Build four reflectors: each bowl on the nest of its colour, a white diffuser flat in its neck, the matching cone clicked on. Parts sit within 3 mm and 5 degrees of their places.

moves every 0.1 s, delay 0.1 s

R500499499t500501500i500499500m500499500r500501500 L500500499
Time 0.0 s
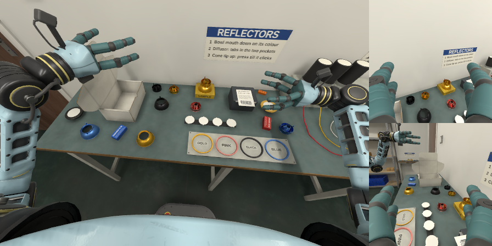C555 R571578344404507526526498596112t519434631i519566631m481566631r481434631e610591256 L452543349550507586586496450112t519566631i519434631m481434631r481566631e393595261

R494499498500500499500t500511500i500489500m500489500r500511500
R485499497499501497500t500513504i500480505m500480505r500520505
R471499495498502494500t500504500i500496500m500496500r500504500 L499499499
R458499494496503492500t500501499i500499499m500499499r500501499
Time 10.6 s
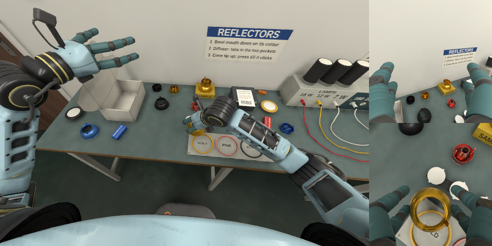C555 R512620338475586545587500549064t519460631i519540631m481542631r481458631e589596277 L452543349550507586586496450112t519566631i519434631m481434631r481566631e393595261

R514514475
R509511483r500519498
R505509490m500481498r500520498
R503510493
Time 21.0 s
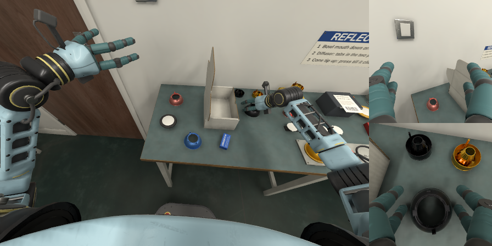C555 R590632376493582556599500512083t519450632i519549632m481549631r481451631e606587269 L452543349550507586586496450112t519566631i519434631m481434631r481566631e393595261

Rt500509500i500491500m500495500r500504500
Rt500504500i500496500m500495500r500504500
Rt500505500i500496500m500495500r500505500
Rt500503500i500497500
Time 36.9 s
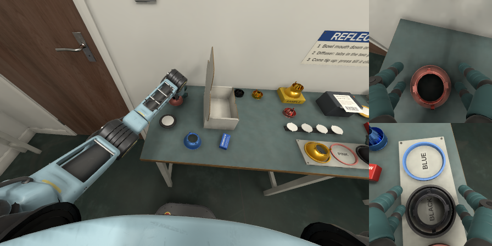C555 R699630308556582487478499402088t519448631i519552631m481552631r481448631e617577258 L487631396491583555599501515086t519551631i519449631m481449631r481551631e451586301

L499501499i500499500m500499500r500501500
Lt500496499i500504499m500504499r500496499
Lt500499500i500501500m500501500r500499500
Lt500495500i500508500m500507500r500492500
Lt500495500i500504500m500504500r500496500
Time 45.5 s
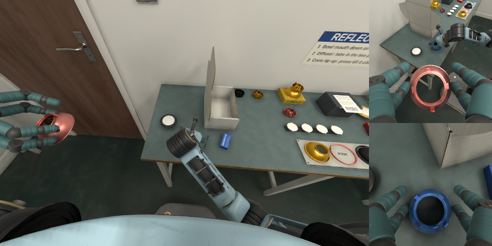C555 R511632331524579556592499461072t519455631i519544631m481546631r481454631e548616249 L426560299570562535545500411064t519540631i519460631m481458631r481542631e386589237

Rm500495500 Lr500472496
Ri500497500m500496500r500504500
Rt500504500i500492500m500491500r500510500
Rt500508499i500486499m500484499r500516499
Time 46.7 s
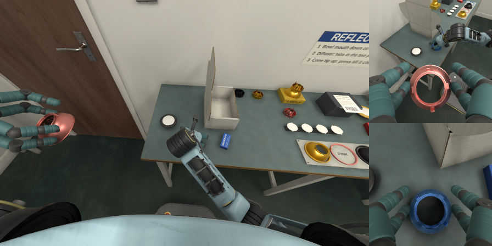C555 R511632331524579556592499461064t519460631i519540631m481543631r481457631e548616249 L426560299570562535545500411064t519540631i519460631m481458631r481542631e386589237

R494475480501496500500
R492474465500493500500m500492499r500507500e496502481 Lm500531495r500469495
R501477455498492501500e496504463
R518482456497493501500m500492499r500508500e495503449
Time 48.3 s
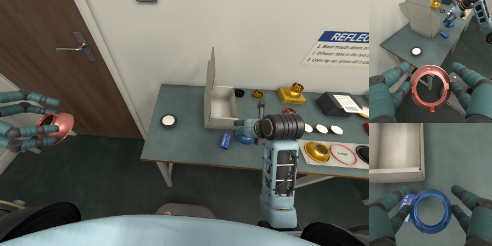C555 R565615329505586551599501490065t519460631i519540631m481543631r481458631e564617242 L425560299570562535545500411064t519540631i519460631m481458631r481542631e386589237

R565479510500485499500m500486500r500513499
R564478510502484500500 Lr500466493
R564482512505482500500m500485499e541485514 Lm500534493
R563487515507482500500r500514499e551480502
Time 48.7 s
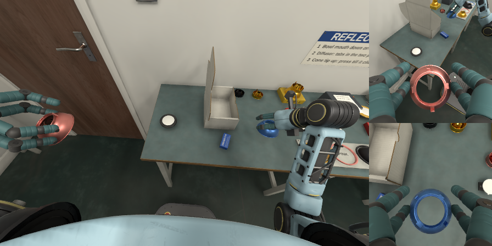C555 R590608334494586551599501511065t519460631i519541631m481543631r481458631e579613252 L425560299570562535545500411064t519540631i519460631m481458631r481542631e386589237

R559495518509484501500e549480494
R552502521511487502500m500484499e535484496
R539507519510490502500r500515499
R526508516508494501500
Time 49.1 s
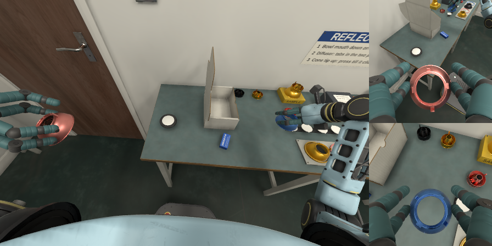C554 R608607341482579558596501529065t519460631i519541631m481543631r481458631e593607251 L425559299570562535545500411064t519540631i519460631m481458631r481542631e385589237

R513506509505497501500m500483498 Lm500535492r500465492
Rr500516499
hold
Rm500483498
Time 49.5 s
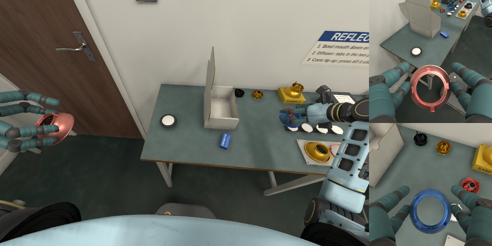C555 R611608344480576561595500531065t519460631i519541631m481542631r481458631e594606252 L425559299570562535545500411064t519540631i519460631m481458631r481542631e386589237

Rm500482498r500517499
Lr500464492
Rr500518499 Lm500536492
R499500499m500482498
hold
Rm500481498r500519499
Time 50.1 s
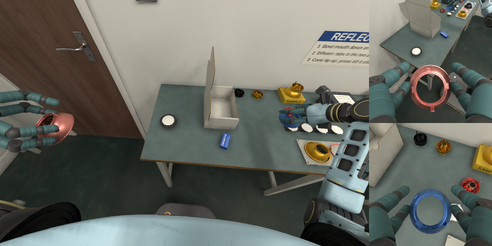C555 R611609344480576561595500531065t519460631i519541631m481542631r481457631e593607252 L425559299570562535545500411064t519540631i519460631m481458631r481542631e386589237

Lm500536491
Rr500520499
Rr500520498 Lm500537491r500463491
Rm500480498
R500497499r500521498 L500497499
R500492499e500492500 L500492499e500492500
R500483499e500483500 L500483499e500483500
R500474499m500479498e500475500 L500474498m500537491r500462491e500475500
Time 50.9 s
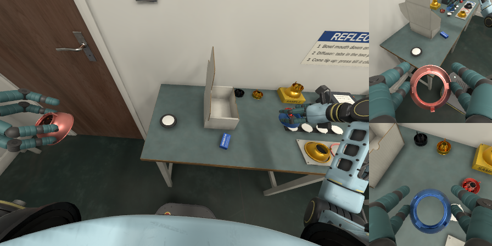C555 R611608344480576561595500531065t519460631i519541631m481542631r481458631e593607252 L425559299570562535545500411064t519540631i519460631m481459631r481542631e385588237

R500468499r500522497e501472502 L500468498e498470502
R500468499e502472502 L500468498e497470502
R500471499e501473501 L500471499m500538491e498472501
R500473499m500478498r500522497e501474500 L501473499e499474501
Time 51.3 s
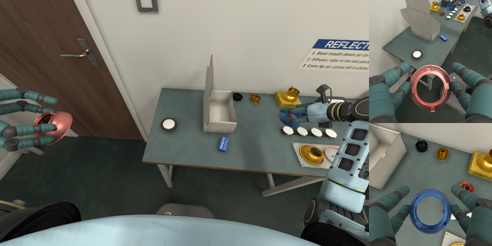C554 R611607344480576561595500531065t519460631i519541631m481542631r481458631e594606252 L425558299570562535545500411064t519540631i519460631m481459631r481542631e385588238

R500475499r500523497e500475500 L501475499e500475500
R500475499e500475500 L500476499r500461490e500476500
R500478499m500477497e499476499 L500478499e502478498
R500484499e498479498 L500484499e504482497
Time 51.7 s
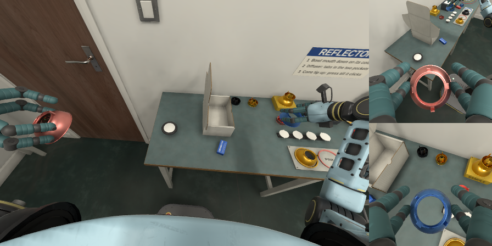C555 R611607344480576561595500531065t519460631i519541631m481542631r481458631e594605252 L425558299570562535545500411064t519540631i519460631m481459631r481542631e385586238

hold
Rm500476497r500524496
hold
hold
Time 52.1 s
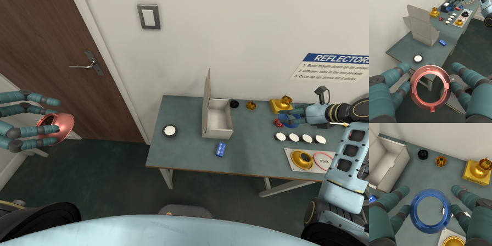C554 R611609344480577561595500531065t519460631i519541631m481542631r481459631e593607251 L425560299570562535545500411064t519540631i519460631m481459631r481542631e386589237

Rm500475497
Lm500539490r500460490
Rm500475496r500524496
Rm500474496 B500499499
B501497498
Rr500525496 B501495497
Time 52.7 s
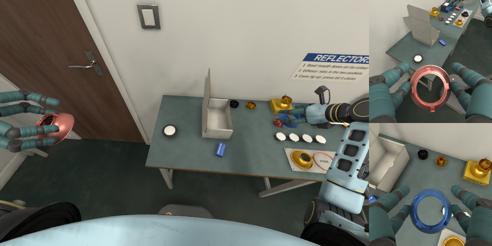C554 R611609344480576561595500531065t519460631i519541631m481542631r481459631e594607251 L426560299570562535545500411064t519540631i519460631m481459631r481542631e386589237

B502493497
Rm500473496 B502492496
B502492495
B502491494
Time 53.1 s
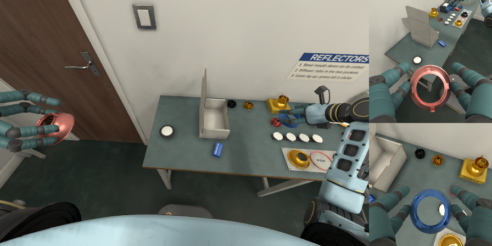C555 R611609344480576561595500531065t519460631i519541631m481542631r481459631e593607251 L425560299570562535545500411064t519540631i519460631m481459631r481542631e385589237

B502490494
Rm500472495r500526496 Lr500459490 B502489494
Lm500540490 B502489494
B503489494
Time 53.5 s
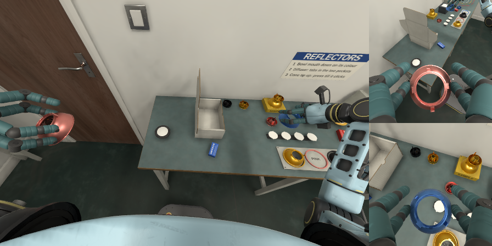C555 R611609344480576561595500531065t519460631i519541631m481542631r481458631e593607251 L425560299570562535545500411064t519540631i519460631m481459631r481541631e386589237

Rm500471495 B503490494
B502491495
Rr500527495 B502492495
B502493496
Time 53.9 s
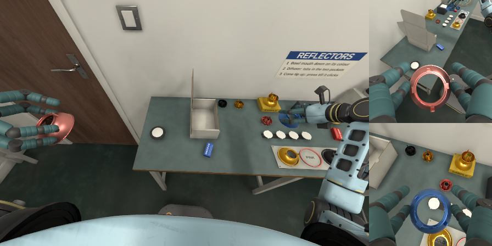C555 R611609344480577561595500531065t519460631i519541631m481542631r481458631e593607251 L425560299570562535545500411064t519540631i519460631m481459631r481541631e385589236

B502494496
Rm500470495 B501495497
hold
hold
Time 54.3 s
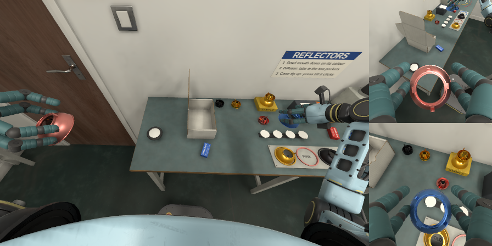C555 R611609344480576561595500531065t519460631i519541631m481542631r481458631e593607251 L425559299570562535545500411064t519540631i519460631m481459631r481541631e385589237

Rm500470494r500528495 Lr500459489 B500499500
Rm500469494 B500498499
Lm500541489 B501496498
B502494496
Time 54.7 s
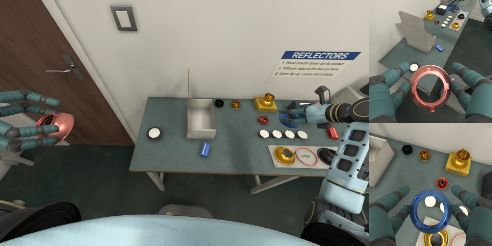C554 R611609344480576561595500531065t519460631i519541631m481542631r481458631e594607252 L426560299570562535545500411064t519540631i519460631m481459631r481541631e386589237

B502493496
Rr500529495 B502492495
Rm500468494 B502491495
B502490494
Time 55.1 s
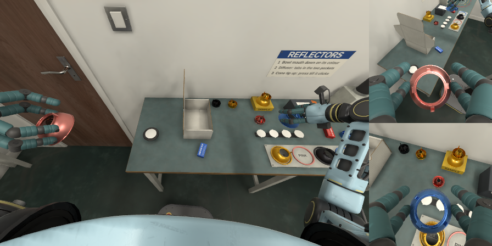C555 R611609344480576561595500531065t519460631i519541631m481542631r481458631e593607251 L425560299570562535545500411064t519540631i519460631m481459631r481541631e386589237

B502489494
B502489494
B503489494
Rm500467493r500530494 B503490494
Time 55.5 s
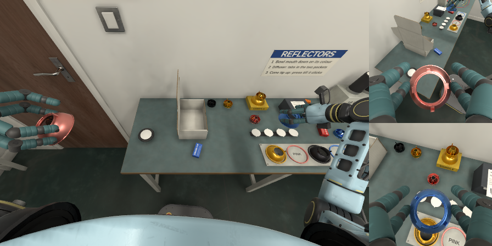C555 R611609344480576561595500531065t519460631i519541631m481542631r481458631e593607252 L425559299570562535545500411064t519540631i519460631m481459631r481541631e385589237

B502491494
B502492495
B502493496
B502494497
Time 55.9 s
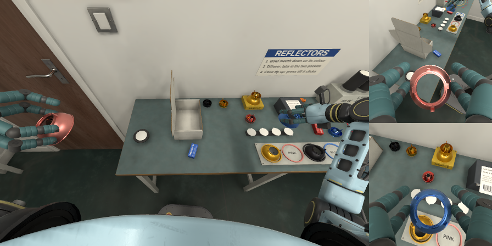C554 R611609344480576561595500531065t519460631i519541631m481542631r481458631e593607252 L425559299570562535545500411064t519540631i519460631m481459631r481541631e385589237

Rr500531494 B501495497
Rm500466493
hold
B500499500
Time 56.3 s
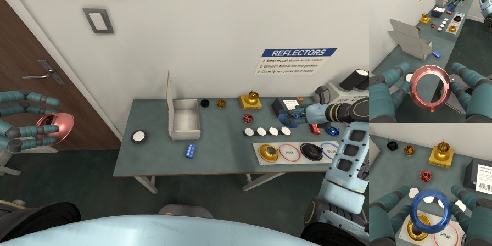C555 R611609344480576561595500531065t519460631i519541631m481542631r481458631e593607251 L425559299570562535545500411064t519540631i519460631m481459631r481541631e385589237

B500498499
B501496497
Rm500465493r500532494 B501494496
B502492496
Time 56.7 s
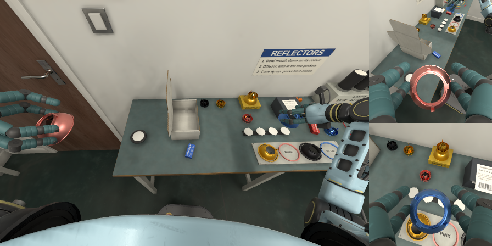C554 R611609344480577561595500531065t519460631i519541631m481542631r481458631e594607252 L426560299570562535545500411064t519540631i519460631m481459631r481541631e386589237

Rm500465492 B502491496
Rr500532493 B502491495
B502490494
Rr500533493 B503490493
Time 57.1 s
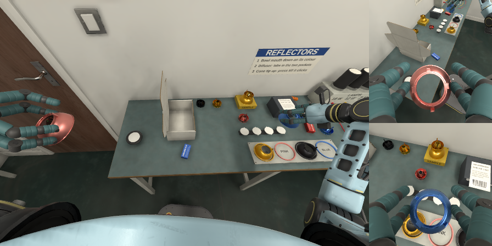C555 R611609344480576561595500531065t519460631i519541631m481541631r481458631e593607251 L425559299570562535545500411064t519540631i519460631m481459631r481541631e385589237

B503489494
Rm500464492 B502490494
B502490494
B502491494
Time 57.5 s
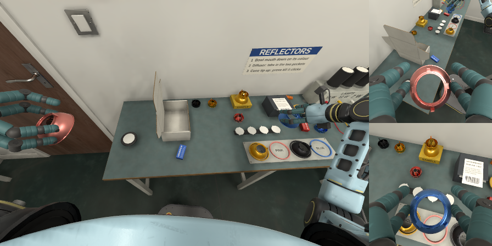C555 R611609344480577561595500531065t519460631i519541631m481541631r481458631e593607251 L425559299570562535545500411064t519540631i519460631m481459631r481541631e385589237

B502491495
Rr500534493 B502493496
B502494497
B501496498
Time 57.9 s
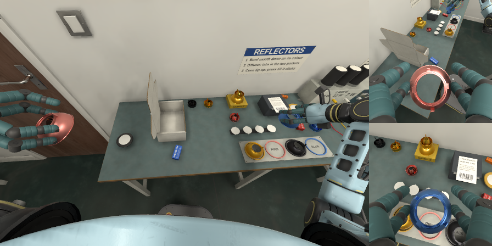C555 R611609344480576561595500531065t519460631i519541631m481541631r481458631e593607251 L425559299570562535545500411064t519540631i519460631m481459631r481541631e385589237

hold
Rm500463491r500534492 B500499499
B500499499
Rr500535492 B501497498
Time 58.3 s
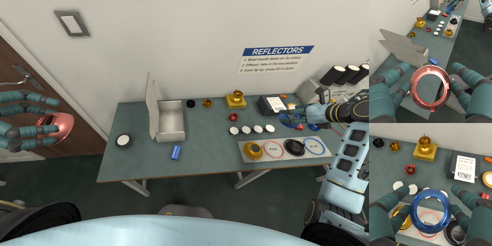C554 R611609344480576561595500531065t519460631i519541631m481541631r481458631e593607252 L425559299570562535545500411064t519540631i519460631m481459631r481541631e385589237

B501496498
B502494497
B502493496
Rm500462491 B502491495
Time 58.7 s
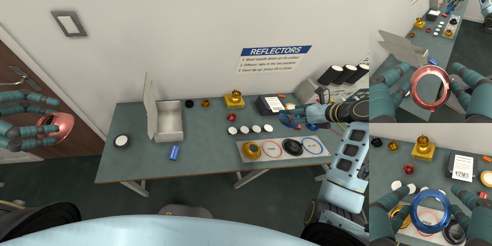C555 R611609344480577561595500531065t519460631i519541631m481541631r481458631e593607251 L426560299570562535545500411064t519540631i519460631m481459631r481541631e385589237

B502490494
Rr500536492 B502490494
B502490494
B502490494
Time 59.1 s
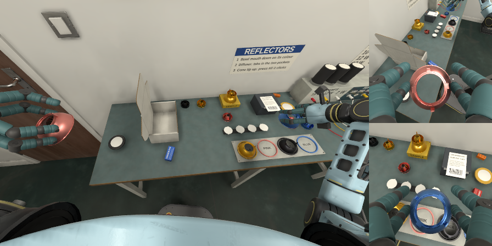C555 R611609344480576561595500531065t519460631i519541631m481541631r481458631e593607251 L425559299570562535545500411064t519540631i519460631m481459631r481541631e385589237

B503489494
B503490494
Rr500536491 B502491495
Rm500461490 B502492495
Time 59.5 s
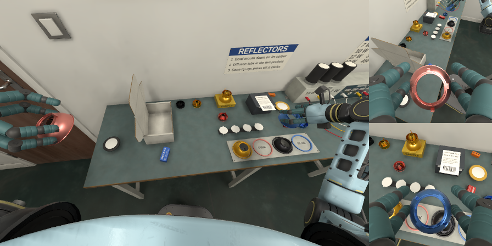C555 R611609344480576561595500531065t519460631i519541631m481541631r481459631e593607251 L425559299570562535545500411064t519540631i519460631m481459631r481541631e385589237

Rr500537491 B502493496
B501494496
B501496498
hold
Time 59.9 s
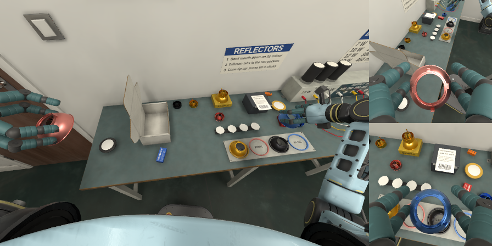C555 R611609344480576561595500531065t519460631i519541631m481541631r481459631e593607251 L425559299570562535545500411064t519540631i519460631m481459631r481541631e385589237

B500499499
B500498499
Rr500538491 B501497498
B501496498
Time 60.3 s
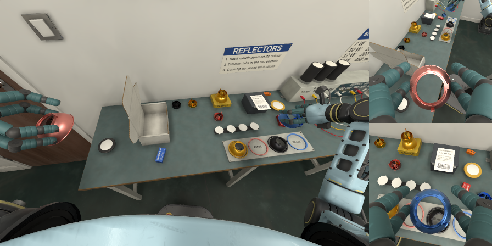C555 R611608344480576561595500531065t519460631i519541631m481541631r481459631e594607251 L426560299570562535545500411064t519540631i519460631m481459631r481541631e386589237

B501494496
Rm500460490 B502492496
B502491495
B502491495
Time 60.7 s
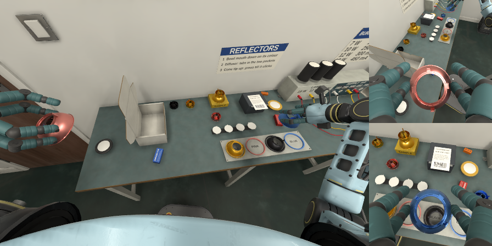C555 R611609344480576561595500531065t519460631i519541631m481541631r481459631e593607251 L425560299570562535545500411064t519540631i519460631m481459631r481541631e386589237

B502490494
B503490494
B503489494
Rr500539490 B502490494
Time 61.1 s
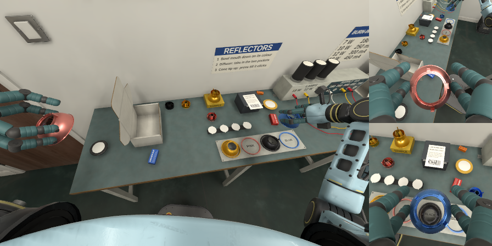C554 R611609344480576561595500531065t519460631i519541631m481541631r481459631e593607252 L425559299570562535545500411064t519540631i519460631m481459631r481541631e386589237

B502490494
B502491494
B502492495
B502493496
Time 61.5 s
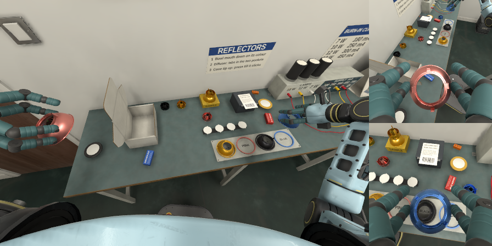C554 R611609344480576561595500531065t519460631i519541631m481541631r481459631e593607252 L425559299570562535545500411064t519540631i519460631m481459631r481541631e385589237

B502494497
hold
B500498499
Rm500459490
